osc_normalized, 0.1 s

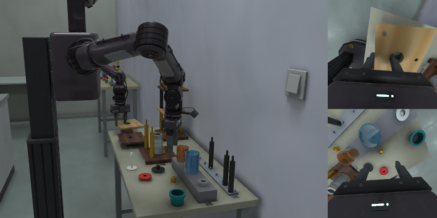R 404 -233 163, 0 0 -100, -49 -87 0, 75. L 278 435 78, 0 0 -100, 99 17 0, 44. Base. Camera 56 -1367 602, 26 94 -23, 97 -26 1

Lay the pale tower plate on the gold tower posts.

[0.000, 0.000, 0.000, 0.000, 0.000, 0.000, -0.36, 0.030, -0.120, 0.098, 0.000, -0.001, -0.011, 0.37, 0.000, 0.000, 0.000]
